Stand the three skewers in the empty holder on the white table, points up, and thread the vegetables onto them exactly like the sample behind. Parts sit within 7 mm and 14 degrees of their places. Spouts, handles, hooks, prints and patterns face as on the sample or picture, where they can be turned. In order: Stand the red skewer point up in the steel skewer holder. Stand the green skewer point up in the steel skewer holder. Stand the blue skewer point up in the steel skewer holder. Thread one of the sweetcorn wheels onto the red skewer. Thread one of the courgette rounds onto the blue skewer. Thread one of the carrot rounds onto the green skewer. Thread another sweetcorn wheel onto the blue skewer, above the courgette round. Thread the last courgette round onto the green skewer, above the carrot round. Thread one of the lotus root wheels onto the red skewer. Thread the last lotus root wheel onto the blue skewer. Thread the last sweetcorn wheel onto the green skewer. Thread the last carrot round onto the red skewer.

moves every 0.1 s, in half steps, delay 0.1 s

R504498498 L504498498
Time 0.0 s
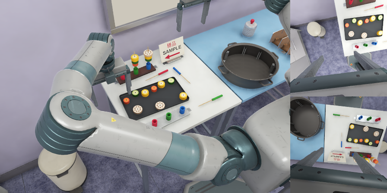C551 R549672498500600500410500457128e627618465 L460682395500600500590500543128e458596312

B499504502
B498514508
B495529516
B492543524
B489553529
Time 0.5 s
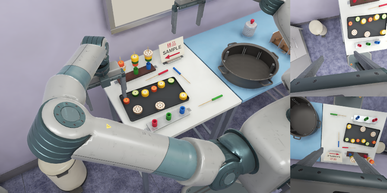C551 R539672493499600499411499455128e619618462 L454681387499600499589501545128e454596305

B488559533
B488561534
B489559533
B490552530
B492542525
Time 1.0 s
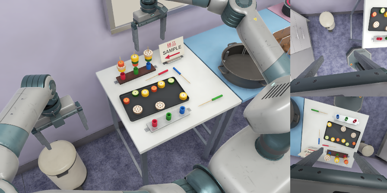C551 R494672463500600500417500444128e580617444 L422682349500600500583499555128e434596269

B494529517
B497515509
hold
hold
hold
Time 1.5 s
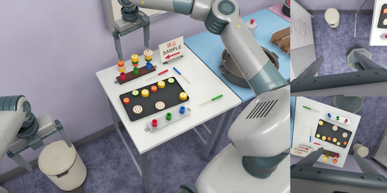C551 R481672452500600500419500441128e564618434 L413682335500600500581500559128e426596252

hold
hold
hold
hold
hold
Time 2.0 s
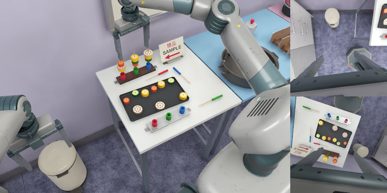C551 R480672452500600500419500441128e563618434 L413682334500600500581500559128e426596252

hold
hold
hold
R516520515503508496460
R527544534505518496460
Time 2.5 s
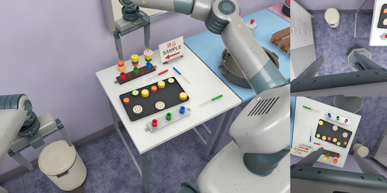C551 R481672453500600500419500441125e563618434 L413682335500600500581500559128e426596252

R538560546507532492460
R537562549509538491460
R533558542513542489470
R532556538513544489500
R531554536515544490500
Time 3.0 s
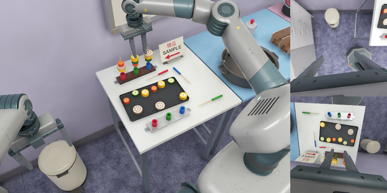C551 R487684462507600505408508462040e565622437 L413682335500600500581500559128e426596252

R532556538515544490500
R532558538516544492500
R532560538516544492500
R529560537516542492500
R528560535519542493500
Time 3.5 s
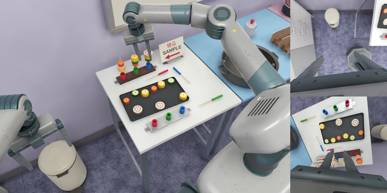C551 R493697470516598512402517495040e565626438 L413682335500600500581500559128e426596252

R528560535519542493500
R527560534520542495500
R527562534520542495500e479530497
R526564532522542496500
R526562532522542496500
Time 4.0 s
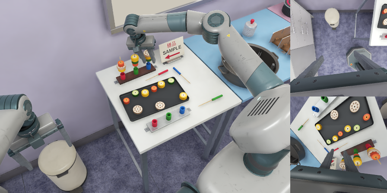C551 R498710477526595519406520527040e562633439 L413682335500600500581500559128e426596252

R525564530523542498500
R525566528523540498500
R522566527526540499500
R521566525526538499500
R520566524526538499500
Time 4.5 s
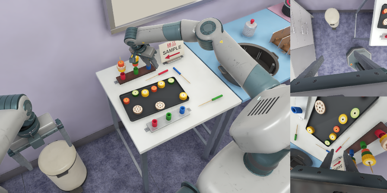C551 R502724483535590525419515557040e558640438 L413682335500600500581500559128e426596252

R519570522527538500500
R518570520527538500500
R518576518525532501500
R514574515518524500500
R512554512512514501500
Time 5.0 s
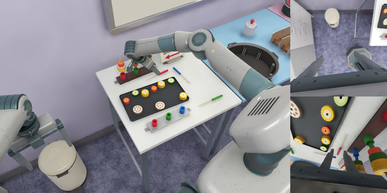C551 R506739488543585531437503578040e552651437 L413682335500600500581500559128e426596252

hold
hold
hold
R502498499
hold
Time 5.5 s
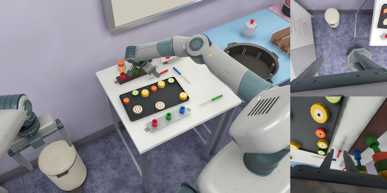C551 R507744489544584532441500581040e550656436 L413682335500600500581500559128e426596252

hold
R504516503500500500496
R503530505e492544493
R504540505
R504534503
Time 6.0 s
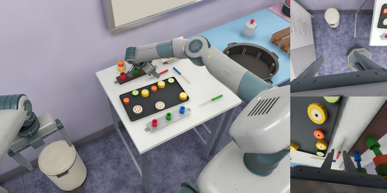C551 R506747490544584532441500581036e550658436 L413682335500600500581500559128e426596252

R504520500
R502508499
hold
hold
hold
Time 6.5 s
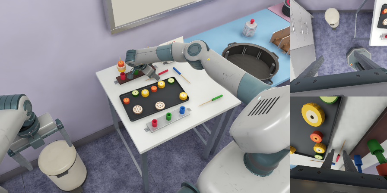C551 R507751490544584532441500581036e549663435 L413682335500600500581500559128e426596252

R504500498500500500464
hold
hold
hold
R505494497
R503464488496500506500
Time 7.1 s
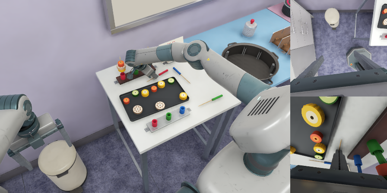C551 R506751490544584532441500581003e549663435 L413682335500600500581500559128e426596252

R503428474492500511500
R502402462484500523500
R503400452477500531500
R503408445472502538500
R500416440468502540500
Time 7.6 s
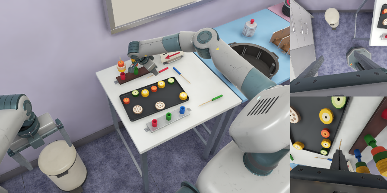C551 R506738485535590527440499580003e560650441 L413682335500600500581500559128e426596252

R499422434469502542500
R498428428469500542500
R499436419469500542500
R499444414469500542500
R499454410467502542500
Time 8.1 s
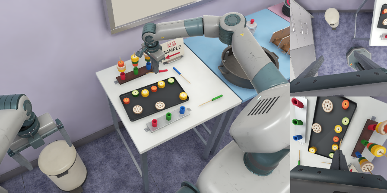C551 R505723471507599507441498581003e583640448 L413682335500600500581500559128e426596252

R499462405467502542500
R498472403467500542500
R498478399469500542500e591534510
R498484399469500542500e588542507
R498486399467500542500e584550504
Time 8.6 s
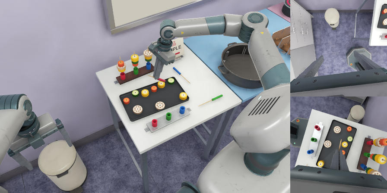C551 R505715452478596486442498581003e605644452 L413682335500600500581500559128e426596252

R498488399467500542500e580556501
R498492399467500542500
R497496397467500542500
R495498398469500542500
R497502397469500542500
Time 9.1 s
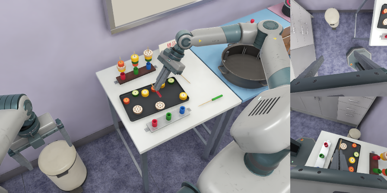C551 R504713431451580466442499582003e622654452 L413682335500600500581500559128e426596252

R497506397468500540500
R497512397474500533500
R498518403481500525500
R498512430
R499508461
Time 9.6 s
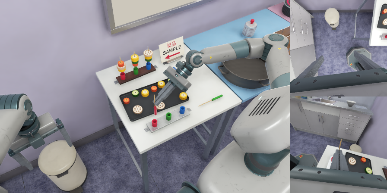C551 R503715410433557453443500582003e632669449 L413682335500600500581500559128e426596252

R500500487
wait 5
R504498498
hold
hold
R502512499e498502501
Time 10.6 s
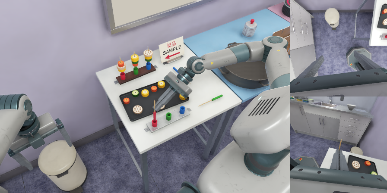C551 R503716405432555452442500582003e633670449 L413682335500600500581500559128e426596252

R502526499
R502540499
R502548499
R502548499
R501544497
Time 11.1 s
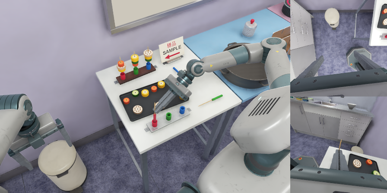C551 R503722406432555452442500582003e632673449 L413682335500600500581500559128e426596252

R501530497
hold
hold
hold
hold
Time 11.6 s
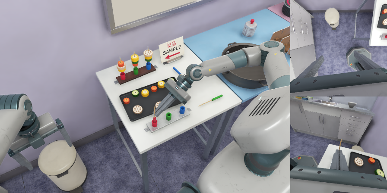C551 R502727405431554452442500582003e632676448 L413682335500600500581500559128e426596252

R502502499500500500530
hold
hold
hold
R507494501
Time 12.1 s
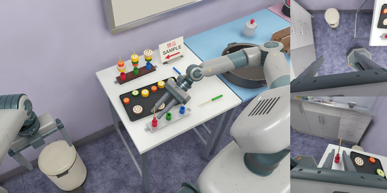C551 R502728406431554452442500582033e632677448 L413682335500600500581500559128e426596252

R535482517
R564468536503500496500
R591466552508500485500
R604472554516502473500e567434488
R605484552519502462500e549424492
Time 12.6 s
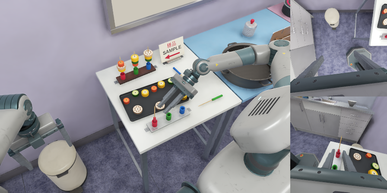C551 R513724412433558453443500582033e640673447 L413682335500600500581500559128e426596252

R599494550524502457500
R596500547525502455500
R595502545525502455500
R596504547525504455500
R597506544527504454500
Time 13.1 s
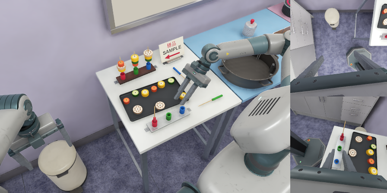C551 R533723422454582466445503583033e649660445 L413682335500600500581500559128e426596252

R597508544527504454500e500462500
R597508544527504454500e494460501
R595512545527504454500
R594516544528504456500
R594520544528504456500
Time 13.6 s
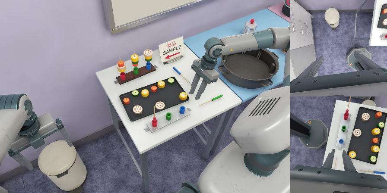C551 R553725431482597484449505586033e650652444 L413682335500600500581500559128e426596252

R594526544528504456500
R591532543529504455500
R586540541529502455500
R581548539530502457500e459502515
R577558536528504458500
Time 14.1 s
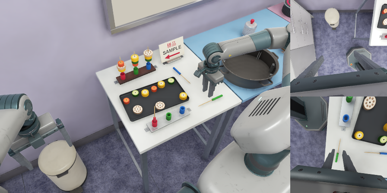C551 R570731439509600502452503588033e647650445 L413682335500600500581500559128e426596252

R569568533523504465500
R560570527518502473500
R540552519
R521528507505500493500
hold
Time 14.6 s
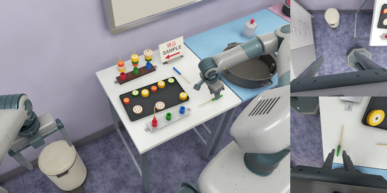C551 R584745446533593516454500589033e642655447 L413682335500600500581500559128e426596252

hold
hold
hold
hold
R504514498500500500495
R504530500
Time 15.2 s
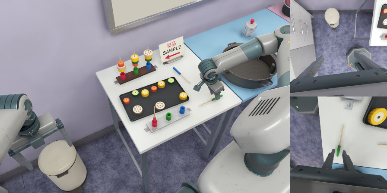C551 R584745447534593517455500589033e641655447 L413682335500600500581500559128e426596252

R504538500
R503532501
hold
R502508499
hold
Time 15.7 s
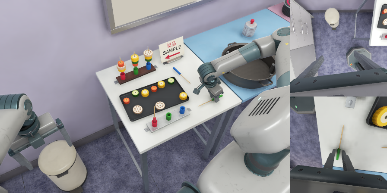C551 R585751447534593517455501589028e641658448 L413682335500600500581500559128e426596252

hold
R502500499501500502473
hold
hold
hold
R494482496499500503500
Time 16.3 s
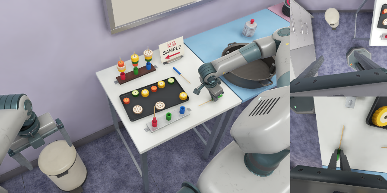C551 R585751447533593517455500589012e641659448 L413682335500600500581500559128e426596252

R480450492496500506500e498472501 Le499500507
R464424489494500516500
R451416486489502528500
R444424485484502536500
R440436487482502542500
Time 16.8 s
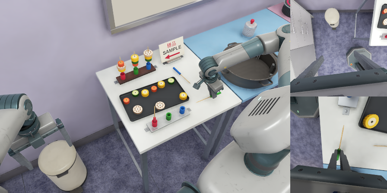C551 R580742445526595514455499589012e643654447 L413682335500600500581500559128e426596252

R435446489481502544500
R429452492481502544500
R425458492481502544500
R421466489481504544500
R420472490481504544500e518508491
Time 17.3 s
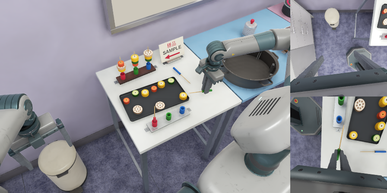C551 R566730443496600501457497590012e653652443 L413682335500600500581500559128e426596252

R418476491481504544500e514506493
R416478491481502544500e509510496
R416484491481502544500
R414486492481502544500
R415488494481502544500
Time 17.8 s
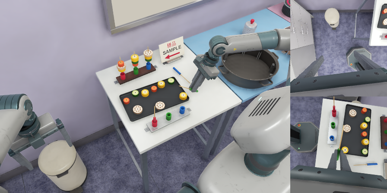C551 R548726442466593488460497591012e656654441 L413682335500600500581500559128e426596252

R415490490481502544500
R415490485481502544500
R418492477481502543500
R420494472481502543500
R425496460479502543500
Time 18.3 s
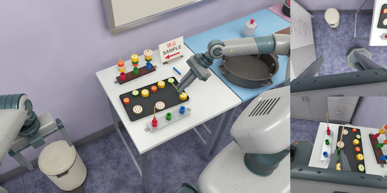C551 R530724439439576477462497592012e655661442 L413682335500600500581500559128e426596252

R435498447480502545500
R452500432480502545500
R474502417479502543500
R497506410482502537500
R517508410488502526500
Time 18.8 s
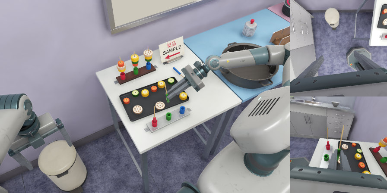C551 R518724428419549468463499593012e655673441 L413682335500600500581500559128e426596252

R524506424494500514500
R517502452
hold
hold
hold
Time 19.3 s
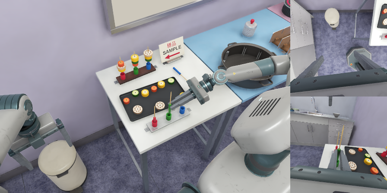C551 R520725415413537467464500593012e661679436 L413682335500600500581500559128e426596252

hold
R501510497
R498522496
R498530496e489516501
R499534498e491518500
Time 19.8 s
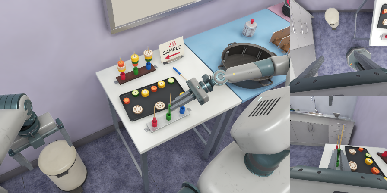C551 R520727415414538466464500593012e661680436 L413682335500600500581500559128e426596252

R502538499e493518499
R502544499
R502542499
R501536497
R502522499
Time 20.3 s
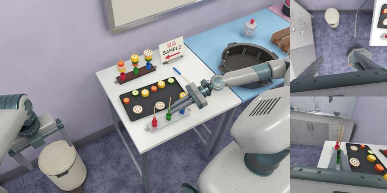C551 R520735415414537466464500593012e659685436 L413682335500600500581500559128e426596252

hold
R502504499
hold
hold
R502504499500500500520
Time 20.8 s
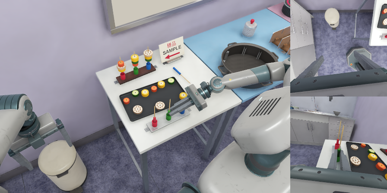C551 R520738415413537466464500593012e659687435 L413682335500600500581500559128e426596252

hold
hold
hold
R519488507
R551474522
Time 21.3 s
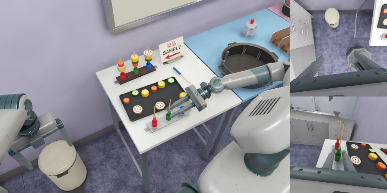C551 R520738415413537466464500593032e659687435 L413682335500600500581500559128e426596252

R577462541499506494500
R587458556496516482500
R577460567496524473500
R561468575493530468500
R547474579493534468500
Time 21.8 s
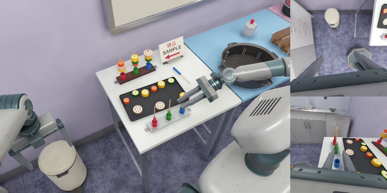C551 R534731425415545473473505596032e671677430 L414682335500600500581500559128e426596252

R535480583493536468500
R527482589494540469500
R517484592497542470500
R512488594499544474500
R506490595499544476500
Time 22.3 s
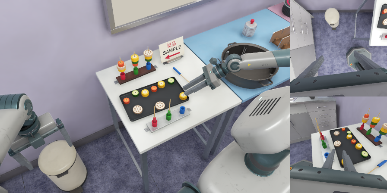C551 R541728443422563493501512599032e674666429 L413682335500600500581500559128e426596253

R499492596499546479500e466488525
R495492596500548482500e463488529
R494496594501548484500
R494502594505548487500
R495506596506548488500
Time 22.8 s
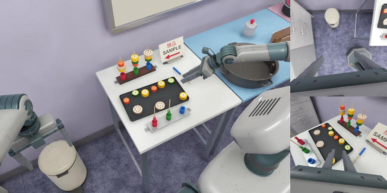C551 R541727463434573516535510593032e668664434 L413682335500600500581500559128e426597252

R496512593506550490500
R498520592508550494500
R496526588509550496500
R499536585511550499500
R501546580512548501500
